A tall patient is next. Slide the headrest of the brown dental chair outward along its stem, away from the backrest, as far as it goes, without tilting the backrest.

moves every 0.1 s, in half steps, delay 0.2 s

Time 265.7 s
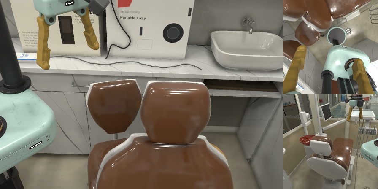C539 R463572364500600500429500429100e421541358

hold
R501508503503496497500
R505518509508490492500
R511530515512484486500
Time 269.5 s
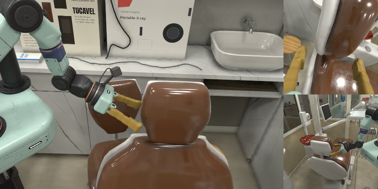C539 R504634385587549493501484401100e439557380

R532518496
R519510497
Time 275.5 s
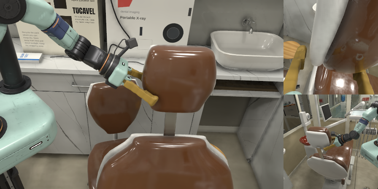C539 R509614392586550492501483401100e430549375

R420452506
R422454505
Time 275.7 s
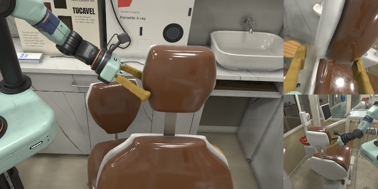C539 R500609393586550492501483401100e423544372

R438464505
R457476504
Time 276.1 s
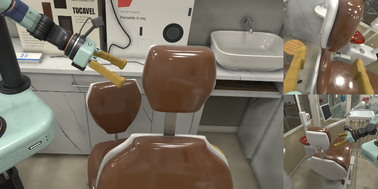C539 R487601394586550492501483401100e414541367

hold
hold
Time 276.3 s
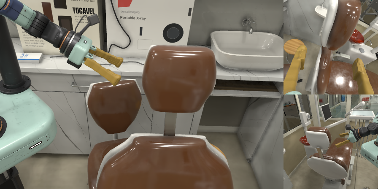C539 R486600395586550492501483401100e412540366

hold
hold
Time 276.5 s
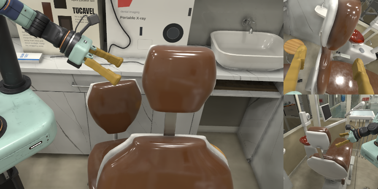C539 R486601394586550492501483401100e412540366

hold
hold
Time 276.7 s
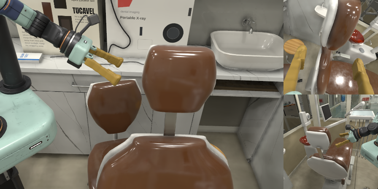C539 R486601394586550492501483401100e412540366

hold
hold
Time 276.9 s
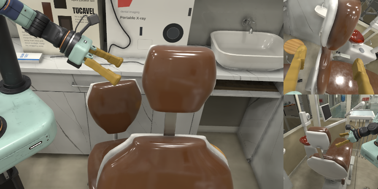C539 R486601394586550492501483401100e412540366

hold
hold
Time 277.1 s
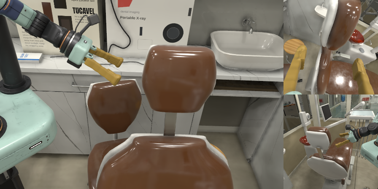C539 R486601395586550492501483401100e412540366

done
